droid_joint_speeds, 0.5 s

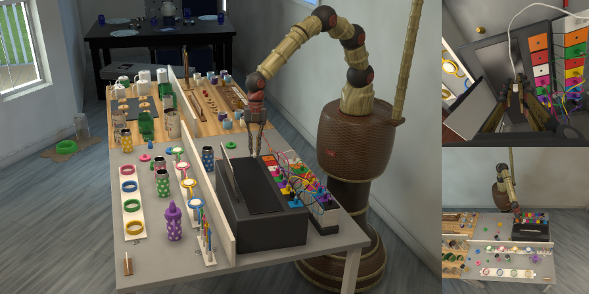R joints 3 26 26 73 13 48 -61, 738 3 250, 14 15 -98, -76 65 0, 11. Torso joints 288. Base. Camera 1840 1162 1102, -55 -69 -47, -78 63 -1

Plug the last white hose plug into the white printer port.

[-0.17, -0.26, -0.02, 0.21, -0.35, -0.10, 1.63, 1.00, 0.000, 0.000, 0.000, 0.000]
